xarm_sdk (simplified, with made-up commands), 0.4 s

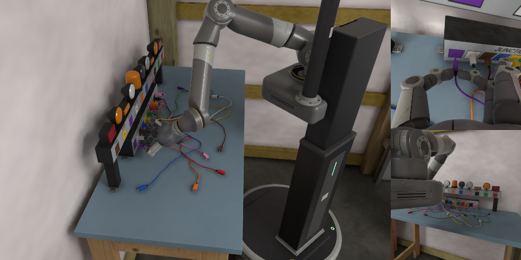R 348 604 898, 64 43 -64, 65 -75 14, 6, tips 0 -16 158, 30 103 173, 0 13 160, -30 99 175. Base. Camera -620 1118 1778, 63 -50 -60, -62 -78 0
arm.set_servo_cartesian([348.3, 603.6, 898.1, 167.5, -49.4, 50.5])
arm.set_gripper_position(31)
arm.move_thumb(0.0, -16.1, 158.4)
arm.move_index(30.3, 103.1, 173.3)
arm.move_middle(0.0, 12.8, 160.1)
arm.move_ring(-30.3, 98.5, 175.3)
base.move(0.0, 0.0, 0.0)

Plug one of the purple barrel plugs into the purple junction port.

arm.set_servo_cartesian([350.0, 604.6, 898.0, 167.5, -49.4, 50.6])
arm.set_gripper_position(0)
arm.move_thumb(0.0, -6.1, 152.2)
arm.move_index(30.3, 108.1, 169.8)
arm.move_middle(0.0, -3.1, 150.9)
arm.move_ring(-30.3, 98.3, 175.4)
